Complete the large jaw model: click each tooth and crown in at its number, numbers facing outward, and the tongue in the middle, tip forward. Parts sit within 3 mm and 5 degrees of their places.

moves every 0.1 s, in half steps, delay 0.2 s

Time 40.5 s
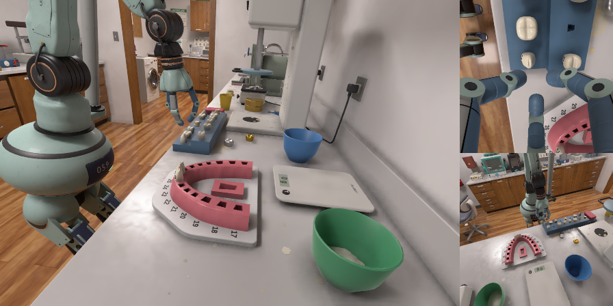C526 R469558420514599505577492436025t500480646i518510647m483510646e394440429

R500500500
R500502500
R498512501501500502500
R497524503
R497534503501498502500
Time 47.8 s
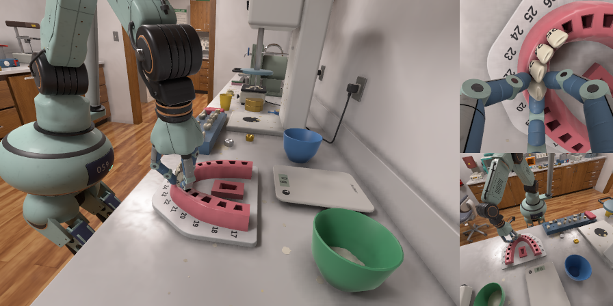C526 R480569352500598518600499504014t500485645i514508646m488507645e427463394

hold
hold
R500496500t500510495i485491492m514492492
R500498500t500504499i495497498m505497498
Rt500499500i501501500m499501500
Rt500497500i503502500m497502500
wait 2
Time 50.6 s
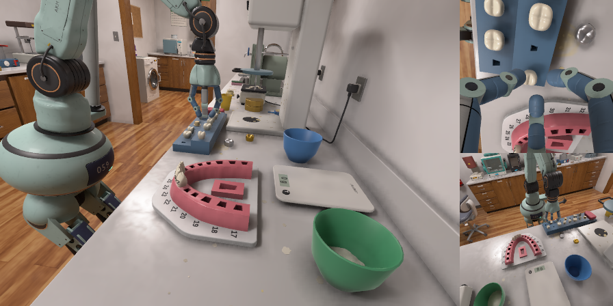C526 R486554428502600500588498453026t500479647i518511647m482511646e411445428

R508506613496522498500
R507512600496520498500
R506518577496516498500
R503524556499512498500
R501516528
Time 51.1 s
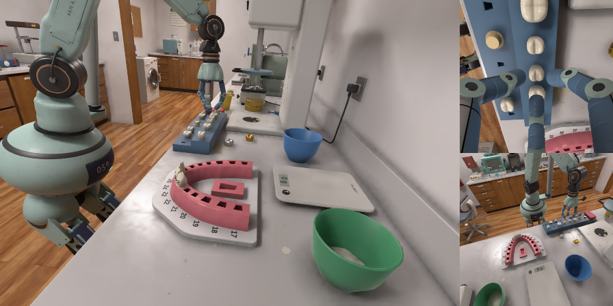C526 R488555456502600494578494438026t500479647i518511647m482511646e415447437

R501506507
hold
hold
R502510499498500501500
R503520497
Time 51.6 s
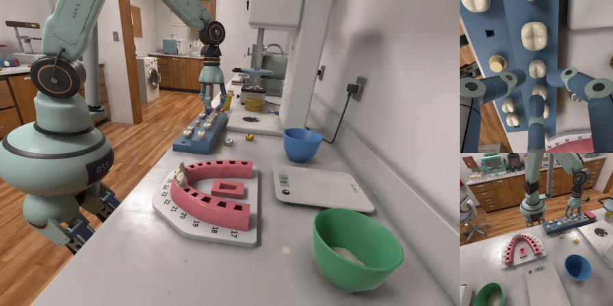C526 R488559463503600493575493434026t500479647i518511647m482511646e418449440

R504528499
R502530499
R500526500
R500520500
R500512500
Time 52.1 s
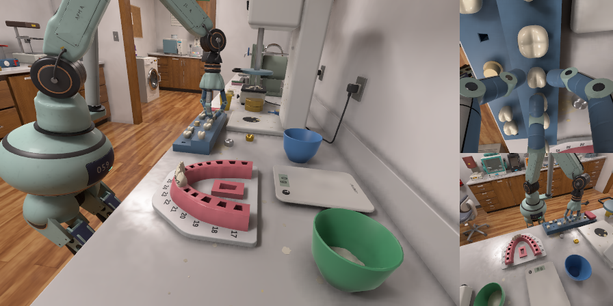C526 R489565463502600492575493434026t500479647i518511647m482511646e421451441

R500508500
hold
hold
Rt500506500i496497500m503498501
hold
Rt500506499i496497500m504498500
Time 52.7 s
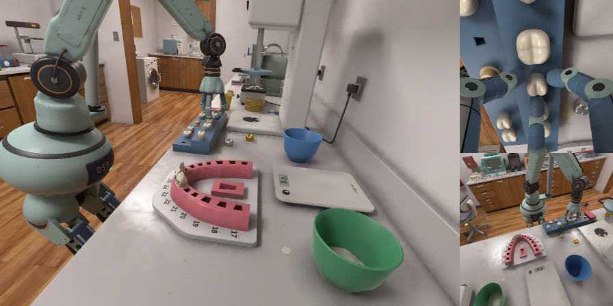C526 R489567463502600492575493434026t500479647i518511647m482511646e423452442

Rt500501500i499500500m505497500
Rt500507497i492495496m508495496
Rt500513494i484491491m515491491
hold
hold
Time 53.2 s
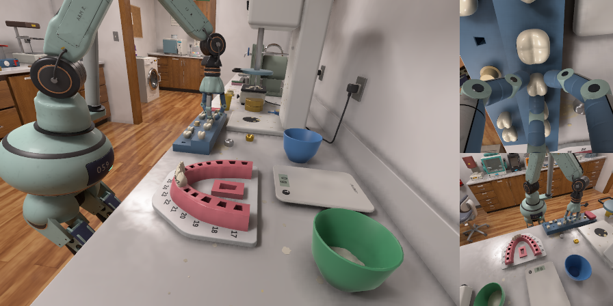C526 R489567463502600492575493434018t500484647i515509647m485509647e423452442

R500486500t500512494i486492492
R500470500
R500452500
R499442496
R499440477500496500500
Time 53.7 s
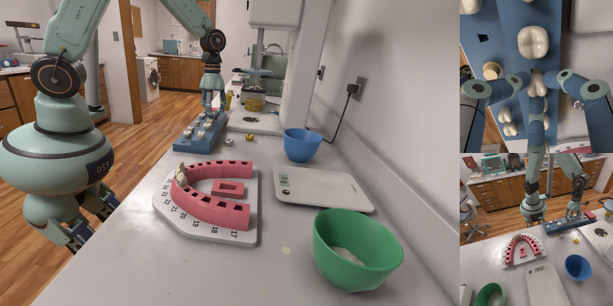C526 R488563463502600492575493434017t500484647i514508646m486509646e422451441

R499442456500490500500
R498458428500484500500
R497478408501478502500
R496492389500474503500t500513494i485491492
R496498379498472501500t500514493i483490490m516490490
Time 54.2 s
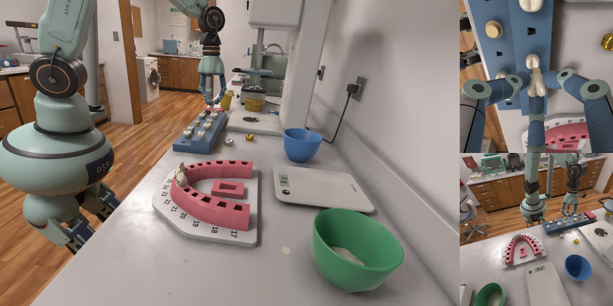C526 R488549451503600493580493441017t500484647i514508646m486509646e413446436

R495500375500470500500t500516492i481489489m518489489
R495500375500470500500i481488488m519488488
R495502375497470500500t500516491
R495502372497470500500
R495500372497470500500
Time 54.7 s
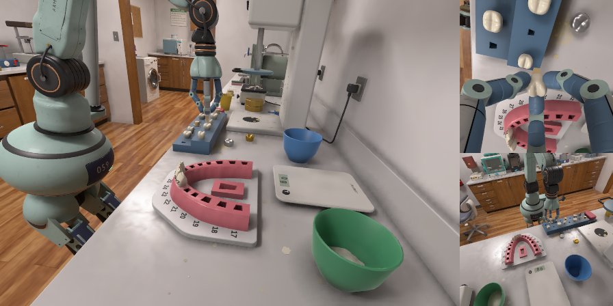C526 R487549418504600496593495465016t500485647i514508646m486508646e408444429

R495500375497470500500
R496502374497470500500
R496502374498470501500
R495502372498470501500
R495502375497472500500
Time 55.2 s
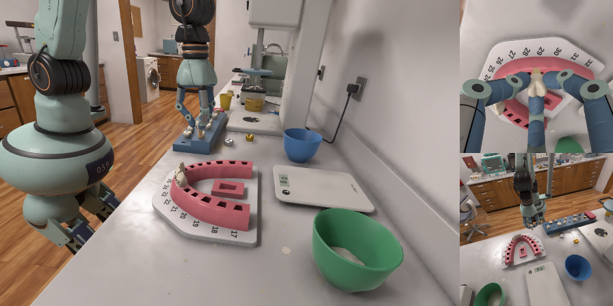C526 R485549384506600497600494493016t500485646i514508646m486508646e411446421

R496506382497472500500
R496512398499476498500
R498520422499482498500
R500524442497486500500
R501516470
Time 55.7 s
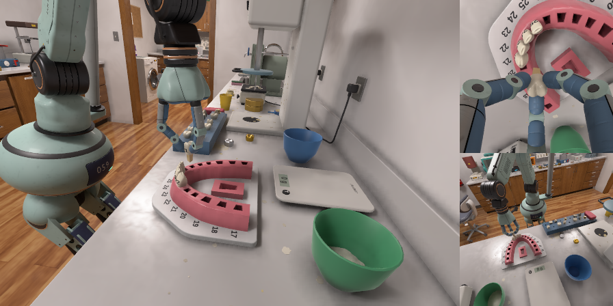C526 R484551354507600500598493517016t500485646i514508646m486508646e418452407

R499506490t500511495i487491492m513492492
hold
hold
R503510503497498503500
R501522504495496507500
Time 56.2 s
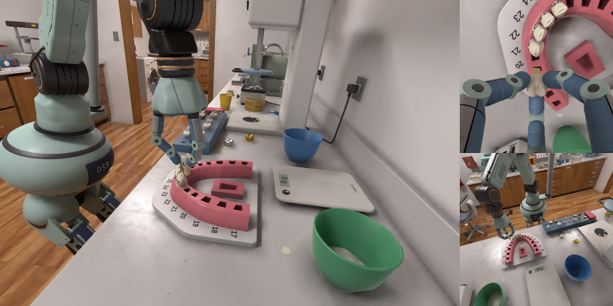C526 R484553348507600499597493522017t500484647i514508646m486508646e420455402

R501530504
R501532502498500501500
R500526500
R500516500
R500508500
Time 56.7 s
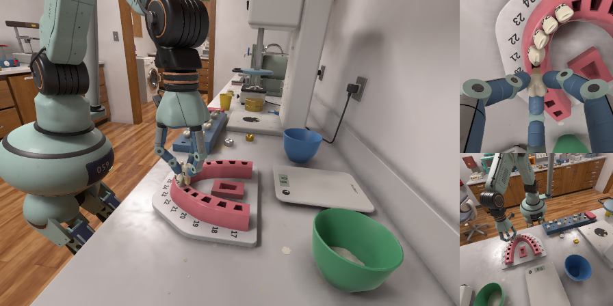C526 R484560349504600497597497523017t500484647i514508646m486508646e423456402

hold
hold
hold
R500506500500500503500
R500514497501500504500
R502518499
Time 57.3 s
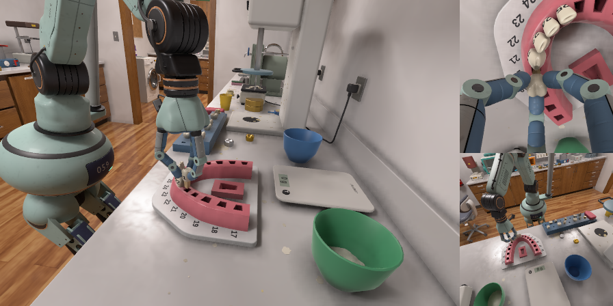C526 R484561349504600496597497523017t500484647i514508646m486508646e423457401

R502518499
R500520500
R498520501
R500520500
R500520500
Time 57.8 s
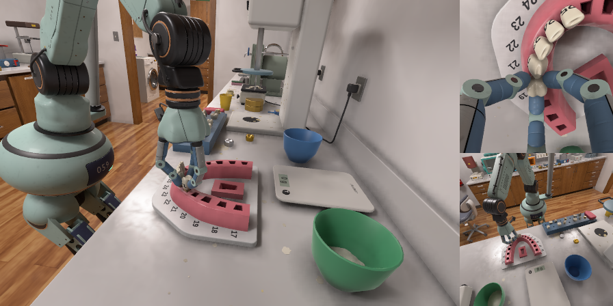C526 R484566348502600497597499523017t500484647i514508646m486508646e426459400

R500518500t500513494i485492492m514491493
R500516500t500514493i484491491m515490492
R500506500t500516492i482489490m518489490
R500500500i481489489m520489489
R500496500m520489488
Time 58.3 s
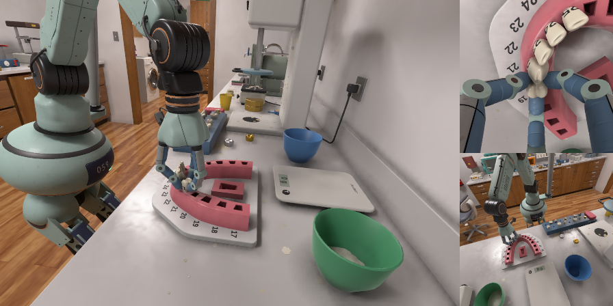C526 R484568348502600497597498523016t500485646i514508645m486508646e426460399

R500492500i480489488
Rt500511495i486492493m513492493
Rt500513494i484491491m515490491
Rt500515492i482490489m517489489
R500494500t500517491i480488487m519488488
Rt500513494i484491491m515491492
R500496500t500504499i495497498m505497498
Rt500499500i501501500m499501500
R500498500t500497500i503502500m497502500
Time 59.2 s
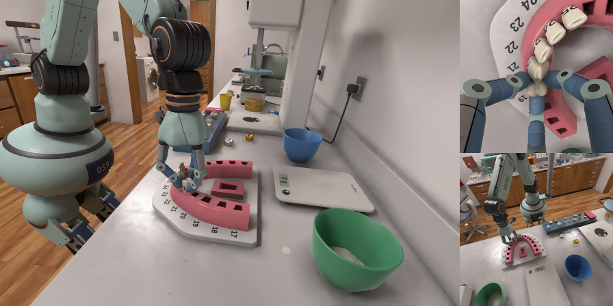C526 R484567348502600497597499523017t500484647i515508646m486509646e426459399

Rt500497499
Rm498501500
Rt500498500
R498500501
R498492501m499500500
R500480500t500499500
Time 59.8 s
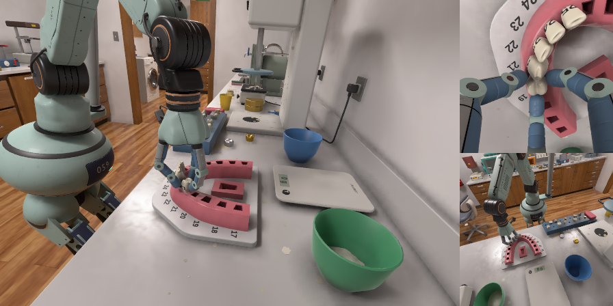C526 R484567348502600497597499523024t500480646i518510646m483511646e426459399

R500468500
R500462503t500499500i501501500m499500500
R497458521500506500500
R494456548499514498500
R489468579500522497500
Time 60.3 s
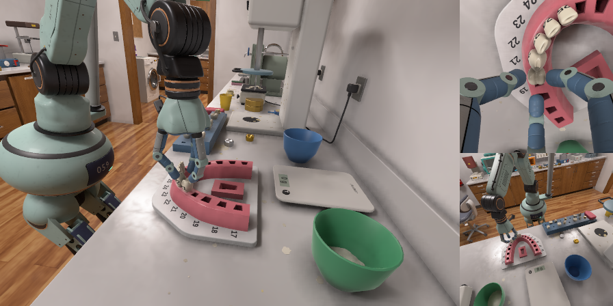C526 R484561349502600497597498523026t500479647i518510646m482511646e424457401

R486484602500530497500
R483494621500534494500
R482498632500538494500
R479500635502540496500
R479500637503540495500
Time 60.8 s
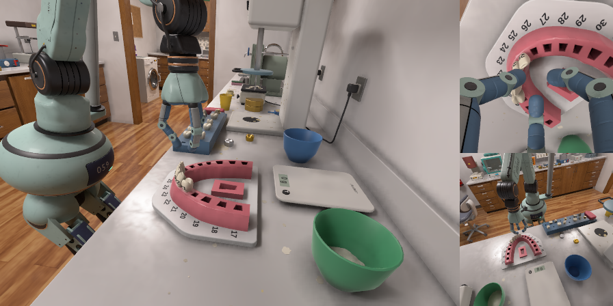C526 R481554367504600495600496504027t500478647i519511646m481511646e414448415

R480500636502540493500
R480500639502540493500
R480500639505538493500
R482502635505538493500
R483506626505536493500
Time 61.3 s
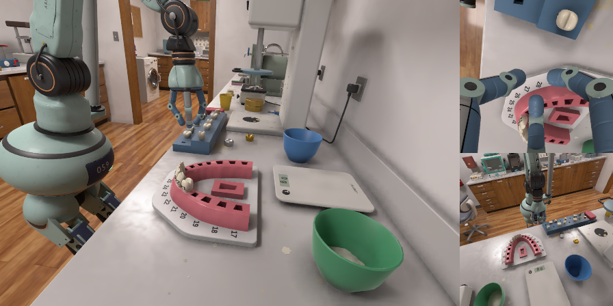C526 R476554408508599491593489464027t500478647i519511646m481511646e400441427

R485512611505532493500
R488520587505526496500
R491526563504518499500
R498518534504510499500
hold
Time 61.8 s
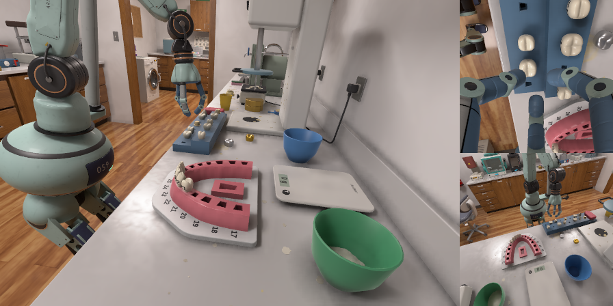C526 R471556439511599490576485437027t500478647i519511646m481511646e397440431

hold
hold
R500510500
R500522500
R500532500
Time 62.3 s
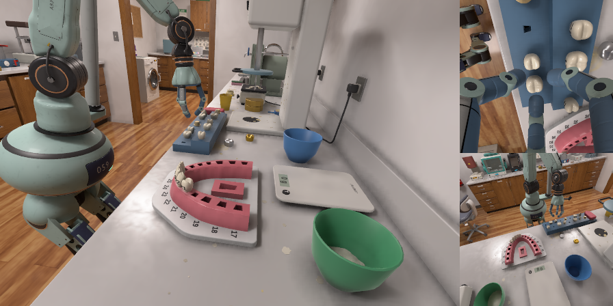C526 R471559443511599491573485434027t500478647i519511646m481511646e399441431

R500538500
R500538500
R500534500
R500528500
R498522501
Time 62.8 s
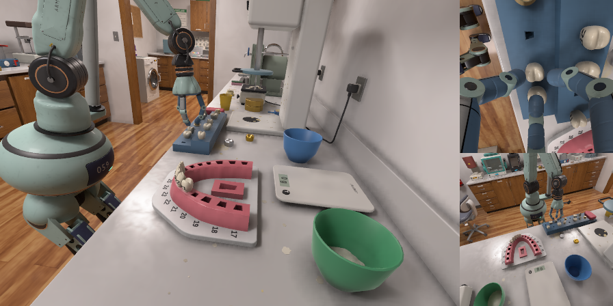C526 R471567443511599491574486434027t500478647i519511646m481511646e405443433

R498514501
R500508500
hold
hold
Rt500505500i496498500m504498500
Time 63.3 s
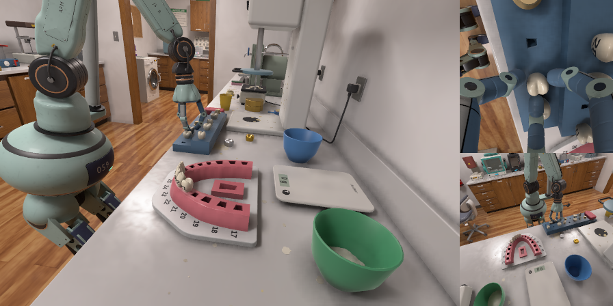C526 R471572443511599491574486434027t500478647i519511646m481511646e408444434

hold
Rt500505500i496498500
Rt500501500i499500500m501500500
Rt500506497i492495496m508496496
Rt500512494i484491491m515491492
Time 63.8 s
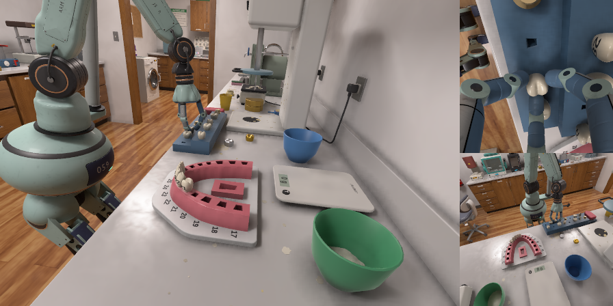C526 R471572443511599491574486434021t500482647i517510647m484509647e408444434

Rt500516491i479488487m520488487
Ri481489488m519489488
Rt500515492i482489489
hold
hold
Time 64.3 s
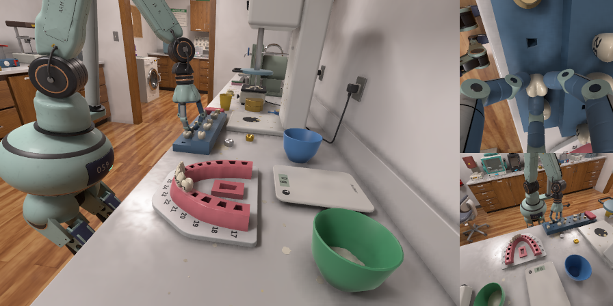C526 R471572443511599491574486434017t500484646i514509646m485508646e409444434

R500488500
R500474500
R500462500
R500454500
R501444502
R502438496500498500500
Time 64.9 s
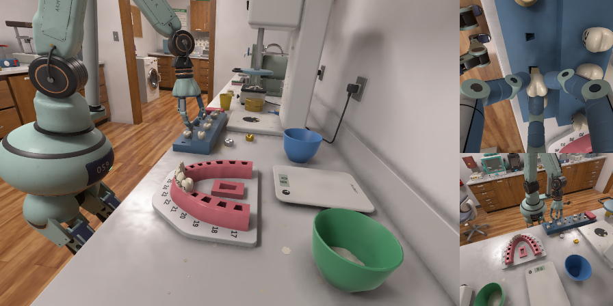C526 R471566443511599491574486434017t500484646i514509646m485508646e405443433

R503438479498492501500
R507444457498486501500
R513460430500480503500
R516480409500472503500
R520492392500466503500
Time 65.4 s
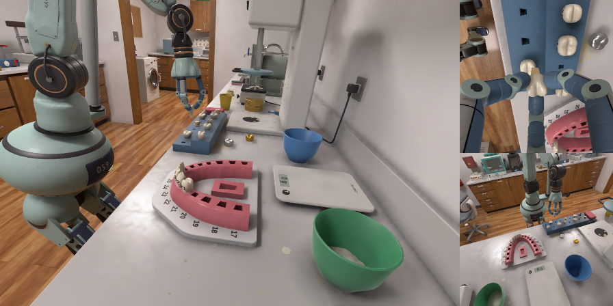C526 R472551437512599492578486440017t500484646i514509646m485508646e394440430

R521498381498462501500
R522500375498460501500
R522502375498460501500
R523502374498460501500
R523502374500460500500
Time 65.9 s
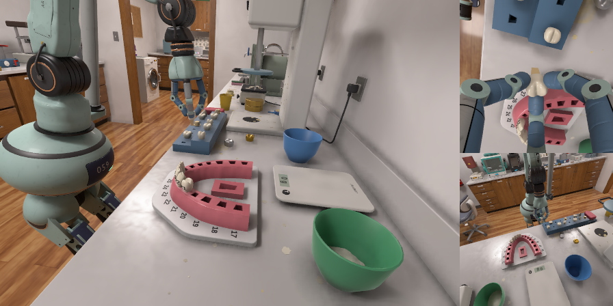C526 R477549410512599497593488465017t500484646i514509646m485508646e397440428

R522502375499460498500
R522502375497462500500
R522500375497460500500
R523502380499462498500
R521508387499464498500
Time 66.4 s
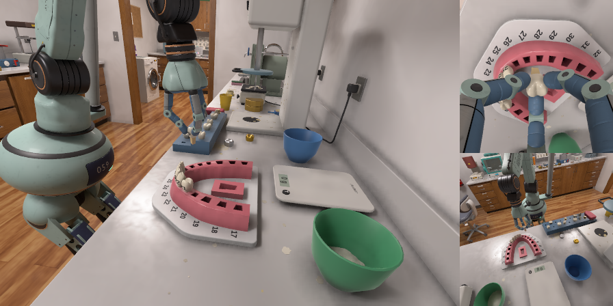C526 R483549373512599503599488505017t500484646i514509646m485508646e410446417

R518514399499468498500
R514520422499474498500
R510524444500482497500
R505516472499492498500
R502506490
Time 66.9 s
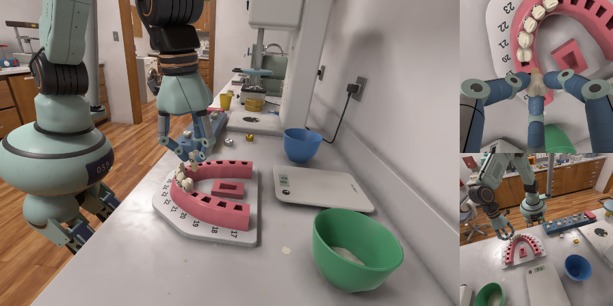C526 R488552347512599508593486534017t500484646i514509646m485508646e421456400

R500500500499500498500
hold
hold
R501510502493496504500
R503520503488492505500
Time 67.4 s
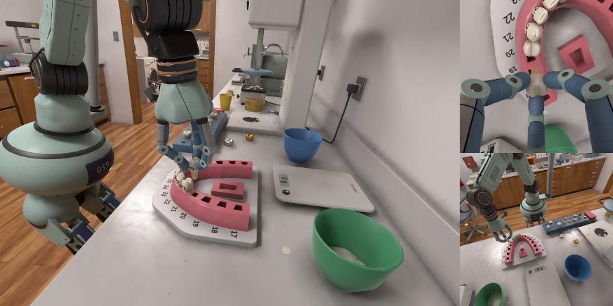C526 R488553345512599508592486536017t500484646i514509646m485508646e423458397

R503528503491494502500
R501530502496498501500
R500526500
R498518501
R498510501
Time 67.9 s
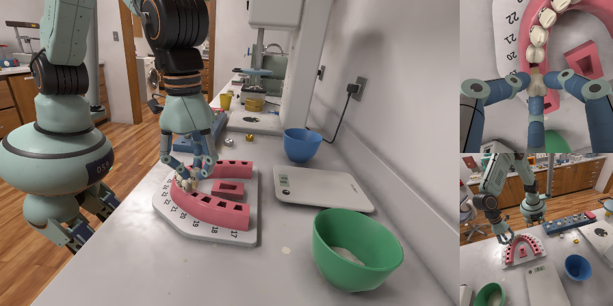C526 R488560345510599502591490540017t500484646i514509646m485508646e424459398

hold
hold
hold
R502506499
R502514499501500502500
R502518499
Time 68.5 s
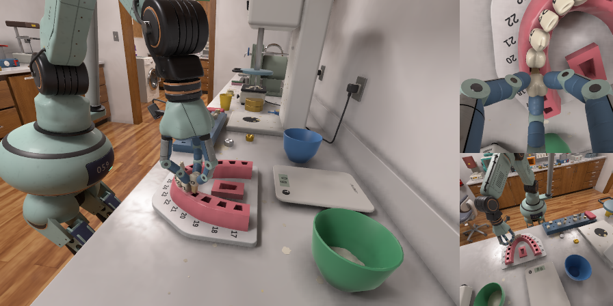C526 R488561345510600502591490540017t500484646i514509646m485508646e425460397

R499520498
R500520500
R500520500
R500522500
R500520500
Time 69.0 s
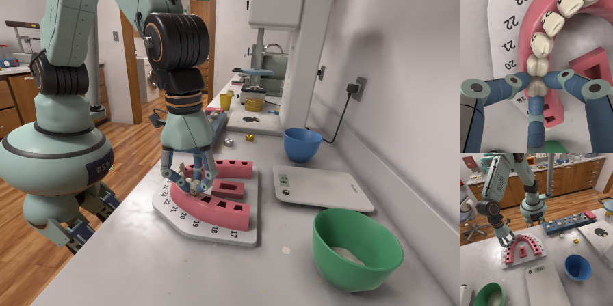C526 R488567345509600503591491540017t500484646i514509646m485508646e427462396

R500520500
R502516499
R502508499
R502502499
R502496499
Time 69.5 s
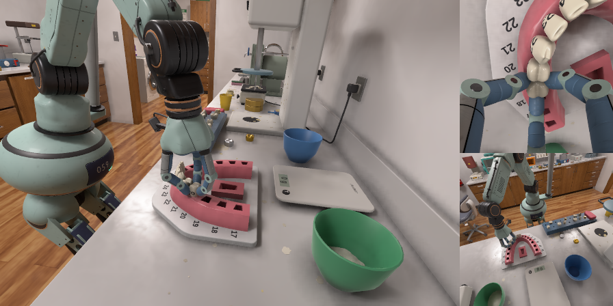C526 R488568345509600502591490540017t500485645i515509645m485509645e427462395

R502494499
R502494499
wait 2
R502496499t500508496i490494495m509495495
R502498499t500501500i499500500m501500500
Rt500498500i502501500m498501500
Rt500498500i502501500m498501500
hold
Rm500500499
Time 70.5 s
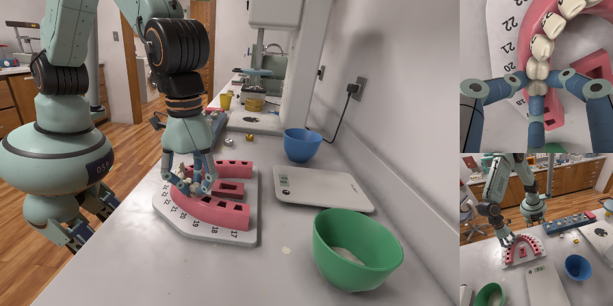C526 R488567345509600502591491540021t500482647i517510646m484509646e427462395

Rm501500500
R498490501
R500480500
R500470500t500499500m499500501
R500462503t500499500m498501501
R496456522500506500500m499500501
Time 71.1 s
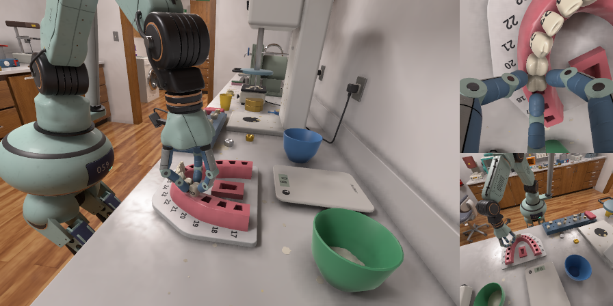C526 R488565345509600502591491540023t500481646i518510646m484509645e426461396

R492456546500512500500
R487468577501518502500
R484482601504524502500
R484494619504530502500
R487498628503532500500
